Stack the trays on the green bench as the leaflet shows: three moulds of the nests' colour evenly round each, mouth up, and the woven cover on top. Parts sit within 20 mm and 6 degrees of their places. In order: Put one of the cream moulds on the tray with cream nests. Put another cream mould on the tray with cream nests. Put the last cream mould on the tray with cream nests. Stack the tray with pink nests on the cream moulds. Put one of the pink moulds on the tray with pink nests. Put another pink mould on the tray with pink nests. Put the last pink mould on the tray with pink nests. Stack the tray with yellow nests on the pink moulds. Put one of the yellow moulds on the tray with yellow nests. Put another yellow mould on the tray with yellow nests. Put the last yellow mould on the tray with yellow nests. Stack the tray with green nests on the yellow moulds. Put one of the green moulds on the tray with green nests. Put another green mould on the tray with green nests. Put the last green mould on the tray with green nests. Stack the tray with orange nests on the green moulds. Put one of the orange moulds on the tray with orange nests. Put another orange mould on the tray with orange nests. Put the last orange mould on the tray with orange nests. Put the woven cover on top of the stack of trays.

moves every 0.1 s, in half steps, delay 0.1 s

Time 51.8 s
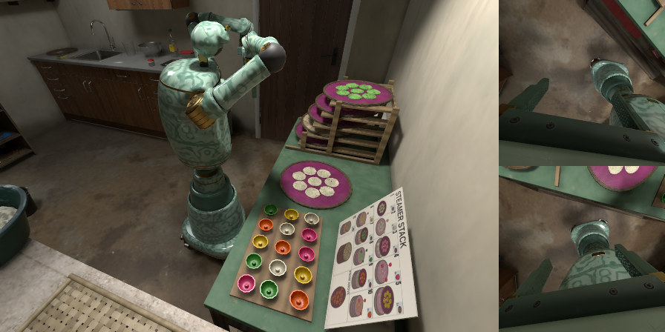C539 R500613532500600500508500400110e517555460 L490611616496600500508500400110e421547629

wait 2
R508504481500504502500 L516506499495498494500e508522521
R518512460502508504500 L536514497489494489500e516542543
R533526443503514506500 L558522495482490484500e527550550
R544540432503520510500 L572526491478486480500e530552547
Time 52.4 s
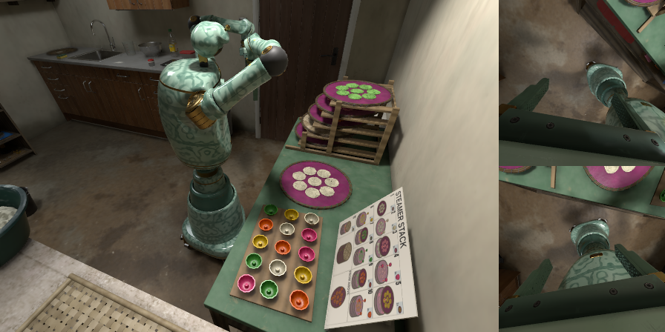C539 R503614526498600501504501400110e519557455 L495613616502600494510494401110e423552633

R548556431503522516500 L577528489474484476500
R548568435504520518500 L579526487472484476500
R545578442503518516500 L579524489472484476500
R541582444503518516500 L579524489472484476500
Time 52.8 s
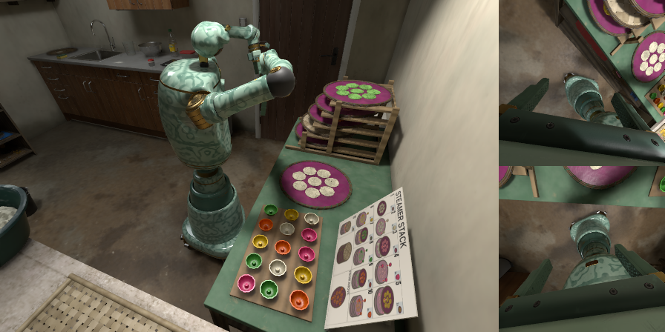C539 R513627512487599505489504401110e523568438 L512619613519595476519473406110e430563643

R537584444501518516500 L577522489472486476500
R535584445501516516500 L577522491472486476500
R533584443501516514500 L576524493472486476500
R531584439499516512500 L574524493470486477500
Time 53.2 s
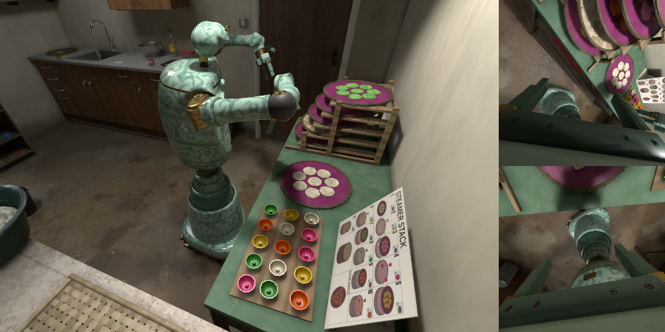C539 R522646500476597510476504403110e523582424 L529624611537584460523450416110e437577650

R528582435499516508500 L572524493470486477500
R524580430499516506500 L572524495470486479460
R519576424498514502500 L566524496470488481460
R515572418496514500500 L562524498472488480460
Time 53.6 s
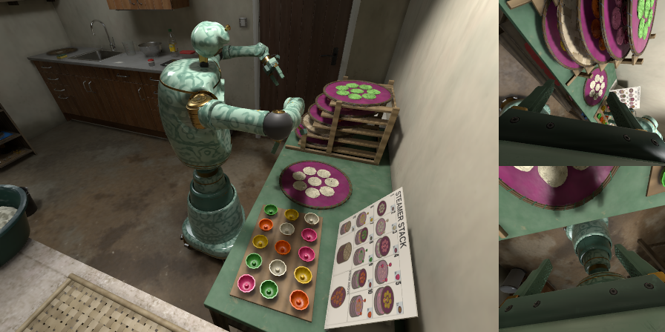C539 R528663486471595512464501407110e520593413 L544630610553567447521430432077e443595653

R508564413496516496500 L562524498472488480480
R504558407495516492500 L564526498468486481500
R499550404495516488500 L564528496466486483500
R493544398495516484500 L564528496468486483500
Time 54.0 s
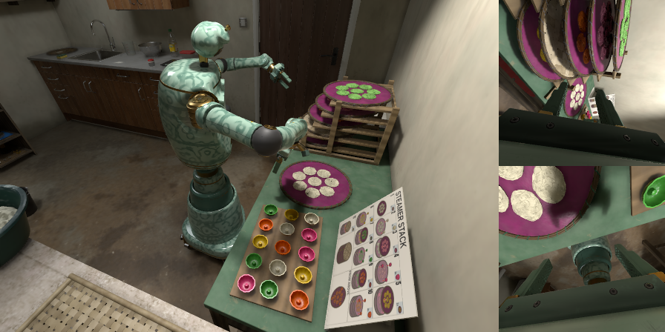C539 R530677467476596513454500411110e510599401 L557635610565546440516414452050e449613652

R488534397494514482500 L564526494468486481500
R486528395492514481460 L561524490466484483500
R484524393492514479500 L561526488466484485500
R480520393492514477500 L565524482468484485500
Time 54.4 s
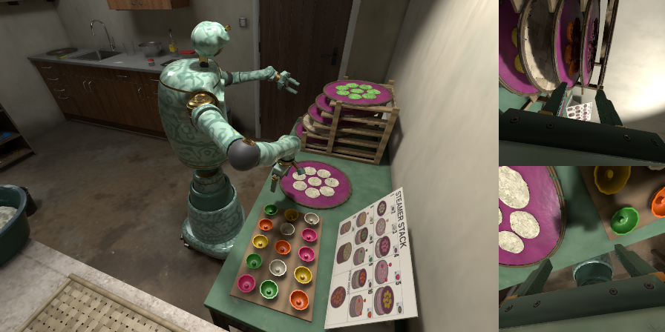C539 R528685444491599511444504417095e493602387 L571641608576522439509403476050e456632645

R478516394492514477500 L572520473468484485500
R480512393492514477500 L575516467473484486500
R480510391492516477500 L565512468481490490500
R478506392492516477500 L550506473491494495500
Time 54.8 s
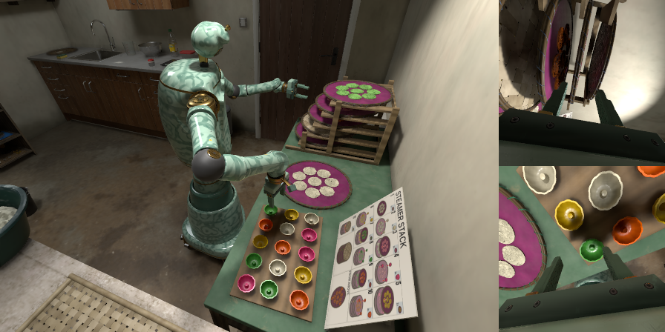C539 R524688421509599506437510423070e469603378 L586646602583502444501400498050e467649631

R478504392492514479500e393506496 L527500483e521502484
R480504389490514479500e404510503 Le506494499
R484506389488514481500e420508507
R486506387487514485500e441504509
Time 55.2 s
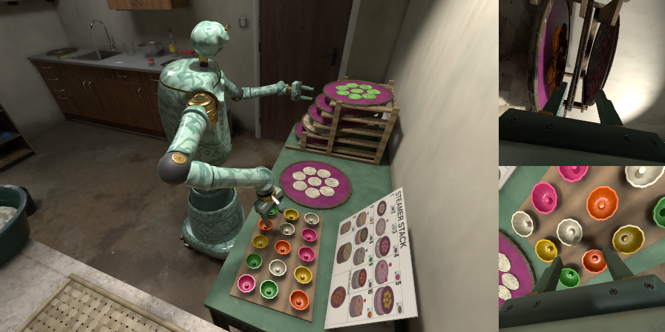C539 R520689397525597498431516429070e446604377 L591646599584500445499400500050e473651626

R489508384483514490500e465506507
R494512386481516494500e484502501 L500498500498500500500
R502516387478516500500e516500497 L500498502
R508518395476514506500e543492492
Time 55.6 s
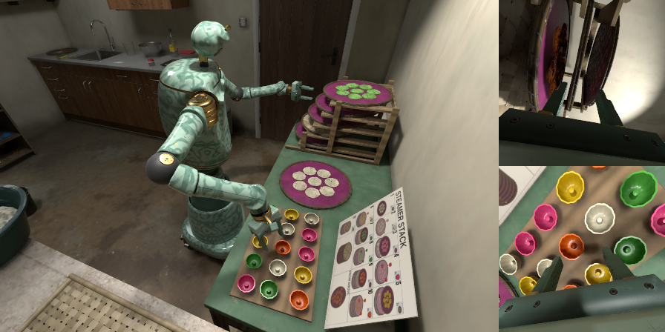C539 R518691372531594484425513435070e437605378 L591646599584499445500400501050e473651626

R511522421479510508500e551492491
R511520449483508508500e551490491
R504512476e536494495
hold
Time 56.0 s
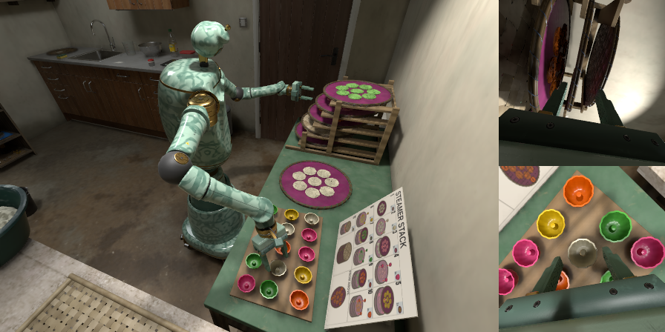C539 R520696357524592469420501440070e446603376 L591646599584499446500400501050e473651626

hold
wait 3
R500500502 L498498500
hold
hold
